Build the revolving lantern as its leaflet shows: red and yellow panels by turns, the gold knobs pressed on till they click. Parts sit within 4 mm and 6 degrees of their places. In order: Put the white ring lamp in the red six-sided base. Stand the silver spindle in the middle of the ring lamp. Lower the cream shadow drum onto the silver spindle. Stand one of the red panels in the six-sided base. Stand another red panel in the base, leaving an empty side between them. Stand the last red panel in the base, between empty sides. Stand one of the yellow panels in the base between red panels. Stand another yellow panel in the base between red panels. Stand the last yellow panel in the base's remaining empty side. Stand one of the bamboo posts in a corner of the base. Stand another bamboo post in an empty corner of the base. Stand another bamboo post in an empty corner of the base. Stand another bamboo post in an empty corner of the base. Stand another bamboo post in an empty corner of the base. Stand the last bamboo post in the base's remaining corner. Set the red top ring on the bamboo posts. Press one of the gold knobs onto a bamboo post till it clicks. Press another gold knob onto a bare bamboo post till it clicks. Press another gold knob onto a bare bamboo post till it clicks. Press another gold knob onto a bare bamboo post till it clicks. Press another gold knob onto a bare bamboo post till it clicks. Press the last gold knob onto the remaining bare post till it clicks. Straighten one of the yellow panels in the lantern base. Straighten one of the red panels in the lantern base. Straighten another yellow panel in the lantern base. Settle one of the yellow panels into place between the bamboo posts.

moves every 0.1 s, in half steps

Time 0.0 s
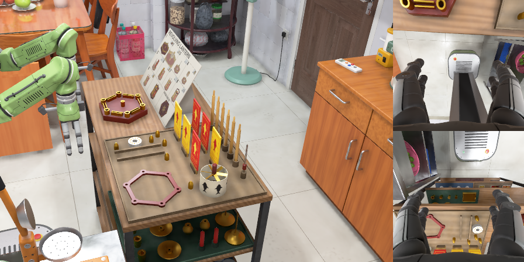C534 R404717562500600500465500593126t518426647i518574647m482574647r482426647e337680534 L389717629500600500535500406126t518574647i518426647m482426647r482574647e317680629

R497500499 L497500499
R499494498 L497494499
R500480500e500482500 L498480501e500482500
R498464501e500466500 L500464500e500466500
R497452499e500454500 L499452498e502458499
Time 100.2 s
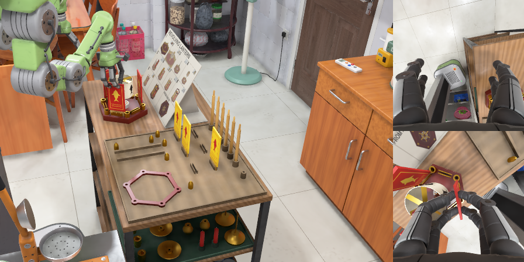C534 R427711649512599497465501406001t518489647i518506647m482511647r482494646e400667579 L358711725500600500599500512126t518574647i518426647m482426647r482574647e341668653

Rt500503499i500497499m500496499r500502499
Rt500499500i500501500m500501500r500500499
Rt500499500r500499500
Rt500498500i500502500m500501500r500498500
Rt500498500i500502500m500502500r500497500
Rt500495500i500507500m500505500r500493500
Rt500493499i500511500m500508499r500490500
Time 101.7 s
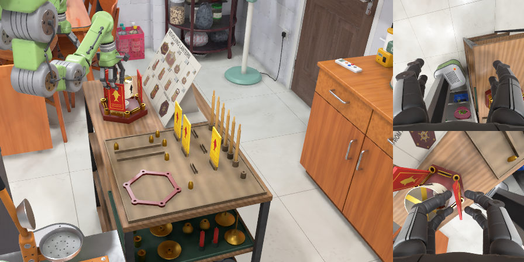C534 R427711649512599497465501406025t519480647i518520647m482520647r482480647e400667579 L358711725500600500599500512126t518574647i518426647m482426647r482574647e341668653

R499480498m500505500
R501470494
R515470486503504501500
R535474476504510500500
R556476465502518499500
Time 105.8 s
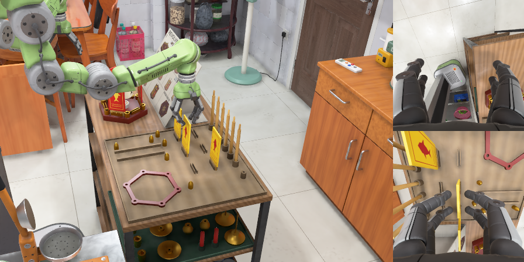C534 R501714594503599490406500467023t519480647i518519647m482520647r482481647e430664566 L358711725500600500599500512126t518574647i518426647m482426647r482574647e341668653

R499504498t500505500i500494500m500495500r500506500
Rt500505500i500494500m500495500r500506500
Rt500505500i500494500m500495500r500506500
R498500497t500505500i500494500m500494500r500506500
Rt500505500i500494500m500494500r500506500
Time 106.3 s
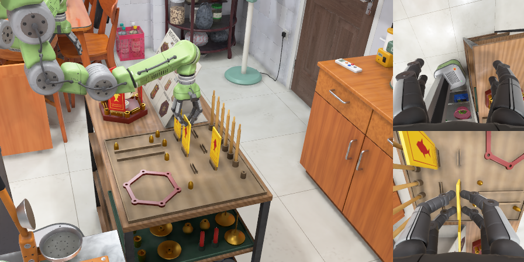C534 R501715594504599490406500467008t519488647i518511647m482514647r482489647e430664566 L358711725500600500599500512126t518574647i518426647m482426647r482574647e341668653

Rt500505500i500494500m500494500r500506500
Rt500505500i500498499m500494500r500501499
Rt500502499i500494498m500497499r500505498
Rt500505497i500489495m500492496r500510495
Rt500509495i500484492m500487493r500515493
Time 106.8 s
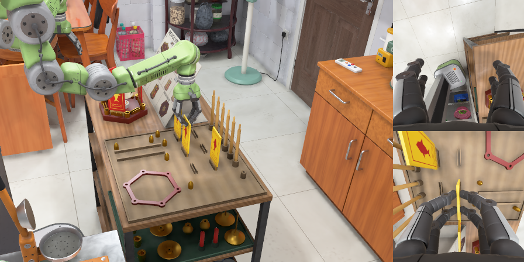C534 R501715593504599490406500467002t519491647i518509648m482509648r482491647e430664566 L358711725500600500599500512126t518574647i518426647m482426647r482574647e341668653

R499496498i500484492m500486493r500516492
R499482498m500487494
R496466500r500515493
R481462507498500501500
R463464516i500485493
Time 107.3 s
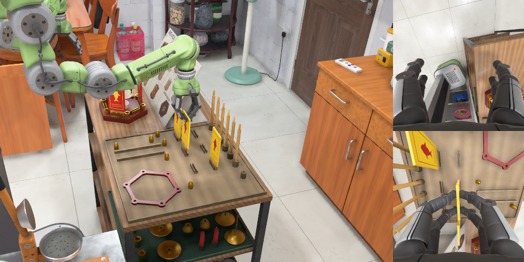C534 R499709594503599490406500467000t519491647i518507647m482508647r482492647e429662566 L358711725500600500599500512126t518574647i518426647m482426647r482574647e341668653

R440462528
R421462535
R407470539502500499500
R402478543503498498500
R399488542503496498500
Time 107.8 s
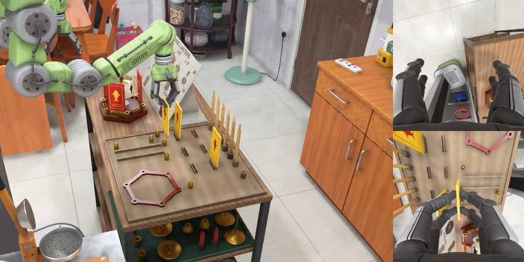C534 R478701604506599491406502466000t519491647i518507647m482508647r482492647e415661565 L358711725500600499599500512126t518574647i518426647m482426647r482574647e341668653

R401494541502494499500
R399492539503496498500
R398490537505498497500
R398494537506502499500
R402498543
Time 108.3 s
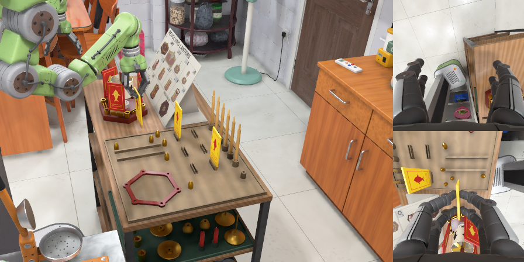C534 R451699615510599495407507464000t519491647i518507647m482508647r482492647e401664560 L358711725500600499599500512126t518574647i518426647m482426647r482574647e341668653

R404506550500504504500
R408514557499506506500
R412516562497504507500
R415510565496502505500
R422500572495498503500
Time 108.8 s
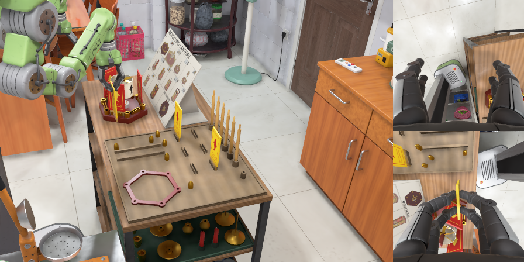C534 R427702630507599492406504467000t519491647i518507647m482508647r482492647e398664566 L358711725500600500599500512126t518574647i518426647m482426647r482574647e341668653

R430490581495494503500
R440486589497494502500
R449490593498498501500
R466496589501504502500
R481504580503506501500
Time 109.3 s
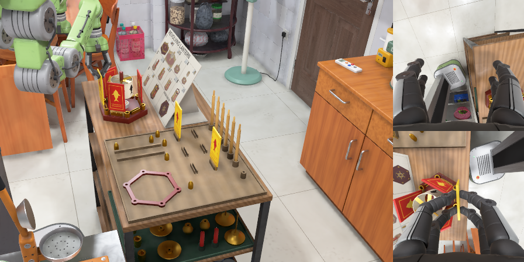C534 R412700654506599487406501465000t519491647i518507647m482508647r482492647e397657587 L358711726500600500599500512126t518574647i518426647m482426647r482574647e341668653

R500510557507504500500
R512512535509500499500
R511510514
R506508501504500500500
R501506497t500510495r500514494
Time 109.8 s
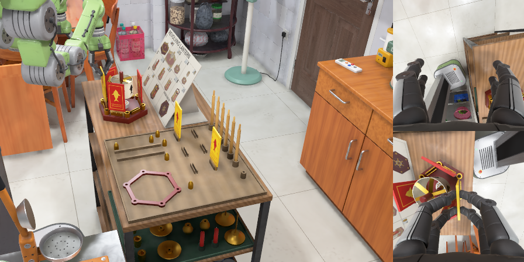C534 R413703663506599490406503467000t519491647i518507647m482508647r482492647e398661595 L358711725500600500599500512126t518574647i518426647m482426647r482574647e341668653

R501504497
hold
hold
hold
hold
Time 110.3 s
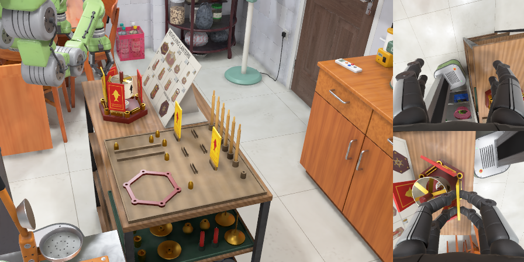C534 R413704663506599491406503467000t519492646i518507647m482508647r482492647e398662595 L358711726500600499599500512126t518574647i518426647m482426647r482574647e341668653

hold
hold
hold
R500498496
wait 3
R500502496501500502500
R499504494499502503500
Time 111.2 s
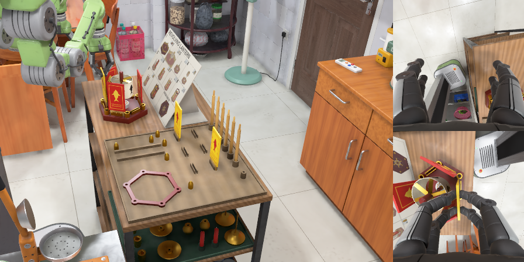C534 R413704663505599491406502467000t519492646i518507647m482508647r482492647e398662594 L358711725500600500599500512126t518574647i518426647m482426647r482574647e341668653

R499504494499502503500
R500504496e503496501
R501510497e502498499
R501514497e502502499
R500518496500504500500e502506499
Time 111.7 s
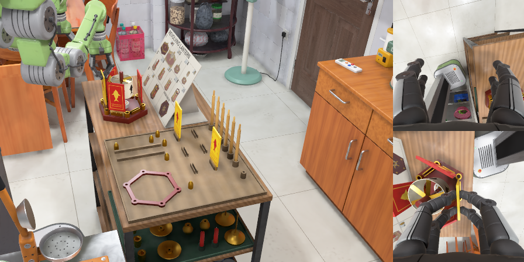C534 R413707662504599490405501468000t519492646i518507647m482508647r482492647e398662594 L358711725500600499599500512126t518574647i518426647m482426647r482574647e341668653

R498518497500510500500e503508501
R498516497502522499500e501508502
R501514497502528499500
R501510497500520500500i500487494m500485493r500512495
hold
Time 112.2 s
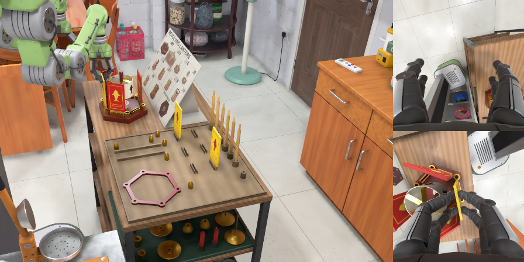C534 R413711662503599490401501483000t518490647i518506647m482511647r482495646e399664594 L358711725500600500599500512126t518574647i518426647m482426647r482574647e341668653

Ri500489495r500509496
hold
Rt500509496i500492496m500487494r500507497
Rt500503499i500497499m500496499r500502499
Rt500499500i500501500m500501500r500499500
Rt500499500i500501500m500501500r500499500
Rt500498500i500502500m500501500r500498500
Rt500498500i500502500m500502500r500498500
Rt500495500i500507500m500505500r500493500
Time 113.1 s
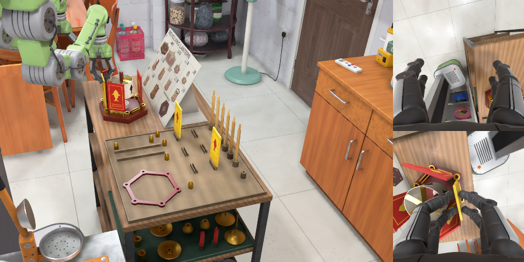C534 R413711662503599490401501484006t518487647i518508647m482514648r482492647e399664594 L358711726500600499599500512126t518574647i518426647m482426647r482574647e341668653

Rt500492500i500511500m500507499r500489500
Rt500495500m500505499r500490500
hold
Rm500501500
Rm500499500
Rm500499500
hold
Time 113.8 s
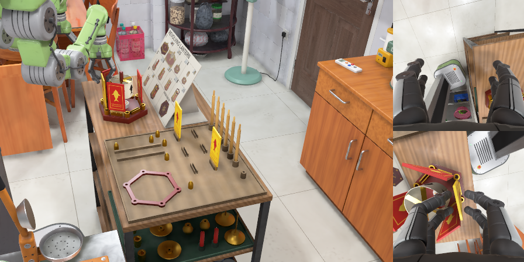C534 R413711662503599490401501484022t518481646i518519647m482519647r482481647e399664594 L358711725500600500599500512126t518574647i518426647m482426647r482574647e341668653

Rt500501499
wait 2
R500496496t500495500i500505500m500505500r500495500
R500492496t500494500i500506499m500506500r500494500
R498478497
R501466494i500503500
R513458475
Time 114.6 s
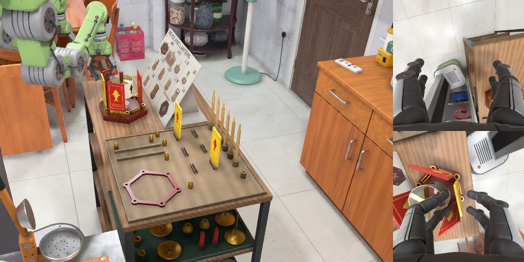C534 R413708662503599490401501484033t518475646i518524646m482524647r482476647e399662594 L358711725500600499599500512126t518574647i518426647m482426647r482574647e341668653

R528456454500498500500
R550462440497496502500
R570474431493496504500
R584486431493496504500
R592494436494494501500
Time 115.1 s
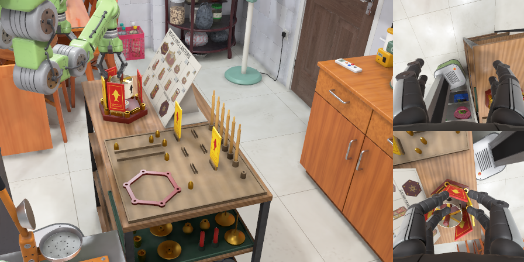C534 R426699649501599488402499482034t518475646i518525647m482525647r482475647e404656584 L358711725500600499599500512126t518574647i518426647m482426647r482574647e341668653

R596500442501492497500
R599502448508492495500
R601502454508496495500
R604502454
R602502453497496499500
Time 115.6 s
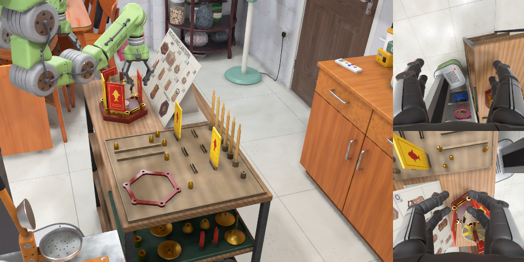C534 R455699635503600492403502477034t518475646i518525647m482525647r482475647e412657578 L358711725500600500599500512126t518574647i518426647m482426647r482574647e341668653

R601506451496490500500
R597516451499488498500
R593526449502486496500
R585526452502488496500
R576524455
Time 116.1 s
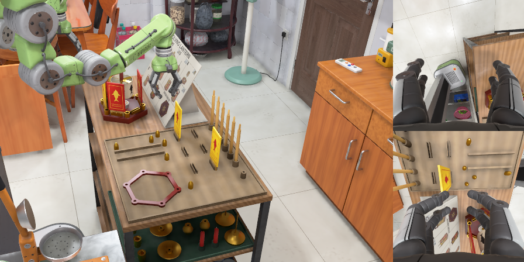C534 R482704623504600492406501467034t518475646i518525647m482525647r482475647e423658576 L358711726500600500599500512126t518574647i518426647m482426647r482574647e341668653

R559520466499498498500
R540516477498502501500
R520510490498502501500
R504508495
R499506498
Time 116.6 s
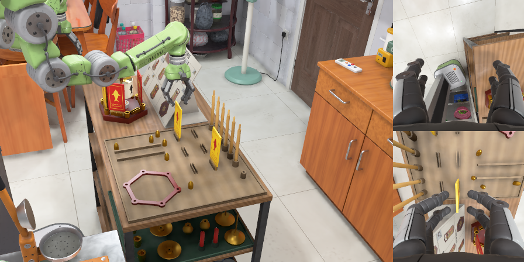C534 R491708618503599490406500467034t518475646i518525647m482525647r482475647e429658576 L358711725500600500599500512126t518574647i518426647m482426647r482574647e341668653

R496504498
hold
R499500498
hold
hold
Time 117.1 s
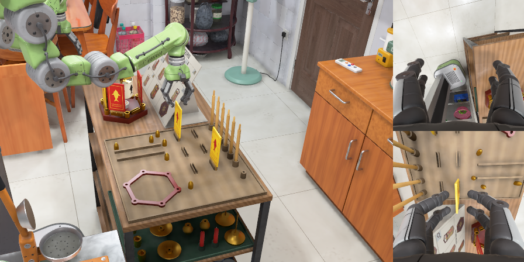C534 R491709618504599490406500467034t518475646i518525647m482525647r482475647e429658576 L358711725500600500599500512126t518574647i518426647m482426647r482574647e341668653

hold
hold
hold
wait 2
R502512499t500504500i500495500m500495500r500505500
R504524500
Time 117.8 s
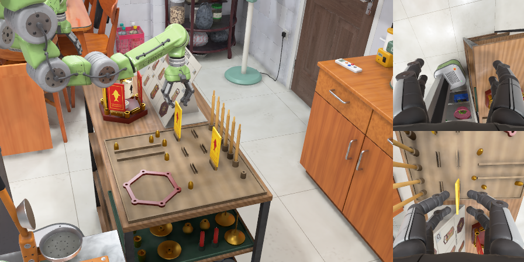C534 R491711618503599490406500467030t518477646i518523647m482523647r482477647e429659577 L358711725500600500599500512126t518574647i518426647m482426647r482574647e341668653

R503526498t500504500i500495500m500495500r500505500
R501520497t500504500i500495500m500495500r500505500
R499512498t500504500i500495500m500495500r500505500
R499504498t500504500i500495500m500495500r500505500
Rt500504500i500495500m500495500r500505500
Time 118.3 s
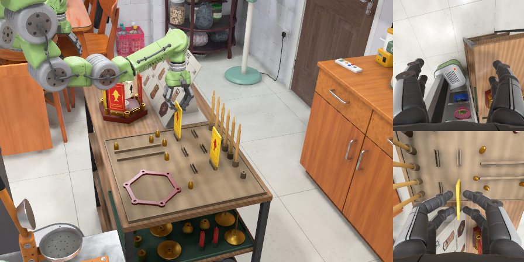C534 R492715618503599490406500467017t518483646i518516647m482515647r482485647e429661577 L358711725500600500599500512126t518574647i518426647m482426647r482574647e341668653

Rt500504500i500495500m500495500r500505500
Rt500504500i500495500m500495500r500505500
Rt500504500i500494500m500495500r500505500
Rt500504501i500494500m500495500r500505500
Rt500504501i500494500m500495500r500505500
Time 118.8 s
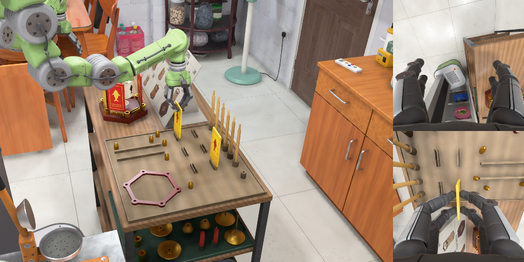C534 R492715618504599490406500467004t518489647i518509647m482509647r482490647e429661577 L358711725500600500599500512126t518574647i518426647m482426647r482574647e341668653

Rt500505500i500498500m500499500r500501500
Rt500503499i500496498m500496498r500505498
Rt500505497i500490495m500490495r500510495
Rt500508495i500485492m500485493r500515493
Rt500509495i500485493m500485493
R498496497
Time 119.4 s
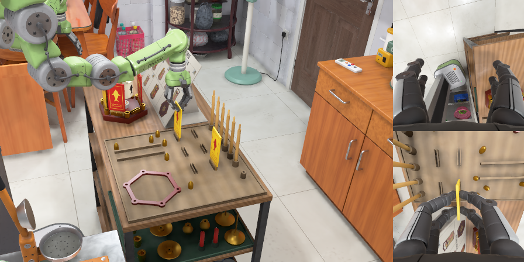C534 R492715618503599490406500467000t518491646i518507646m482508647r482492647e429661577 L358711725500600500599500512126t518574647i518426647m482426647r482574647e341668653

R498482497
R497468499
R494458513500496500500
R485456528500488500500
R476448548502480499500
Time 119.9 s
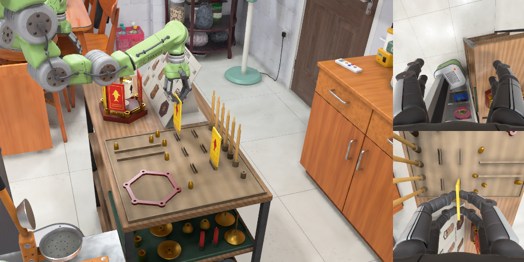C534 R490707621504599491407500463000t518491646i518507646m482508646r482492647e429657578 L358711725500600500599500512126t518574647i518426647m482426647r482574647e341668653

R467444565502476499500
R461444574502474499500
R456448577503472498500
R455452580504472495500
R456462581504472495500
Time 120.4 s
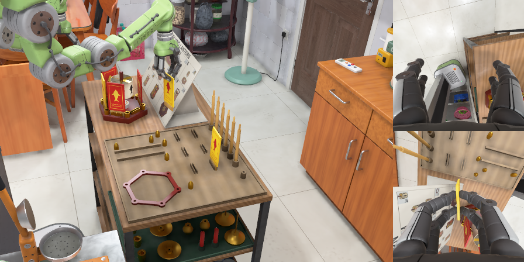C534 R480693642509599494419504442000t518491646i518507646m482508646r482492647e426649588 L358711725500600500599500512126t518574647i518426647m482426647r482574647e341668653

R459470585507470496500
R457478586508470495500
R452488586510470494500
R448496587510468494500
R444502584507468493500
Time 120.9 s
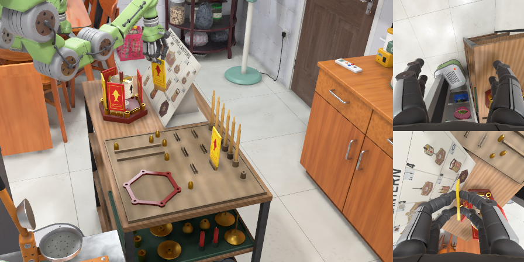C534 R468688666514599504439511421000t518491646i518507646m482508646r482492647e421646599 L358711725500600500599500512126t518574647i518426647m482426647r482574647e341668653

R441508579506468494500
R438516574503468498500
R432524568500470500500
R427530557498470501500
R423536543497470499500
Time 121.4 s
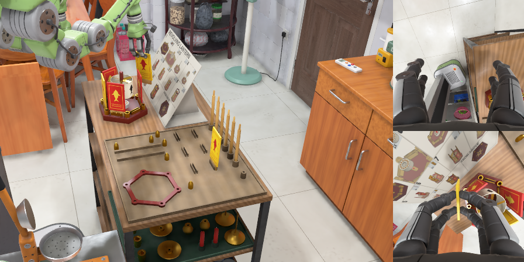C534 R450693686514599507465512407000t518491646i518507646m482508646r482492647e414644610 L358711726500600500599500512126t518574647i518426647m482426647r482574647e341668653

R425538519496474500500
R429536500494478501500
R450528489490484504500
R471518487490492504500
R488512491495498503500
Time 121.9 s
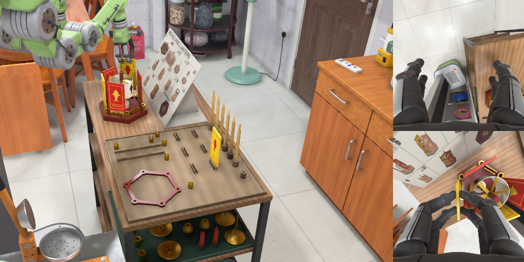C534 R434702688512599502481504402000t518491646i518507646m482508646r482492647e408646611 L357711725500600500599500512126t518574647i518426647m482426647r482574647e341668653

R497510495
R500504496
R500502496
hold
hold
